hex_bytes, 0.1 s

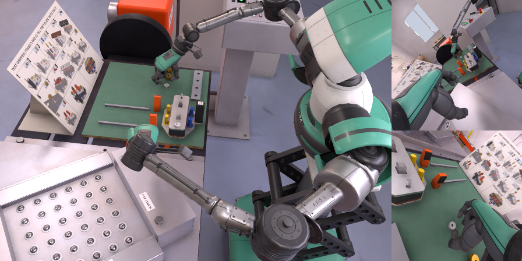R -51 922 1115, 0 100 1, -90 1 -44, 19, tips 17 23 106, 17 70 108, 7 43 74, -10 40 66, -21 39 60. L -67 772 637, -1 98 21, 2 21 -98, 67, tips 15 -6 125, 24 -88 126, 6 -88 125, -10 -40 66, -21 -39 59. Base. Camera 951, 5 73 68, 100 -7 0

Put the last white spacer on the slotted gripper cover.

7FF802830800800800CE48008008008008008008008008008008008008008008008008008008008008004BA800800800800800800800800800800800800800800800800800800
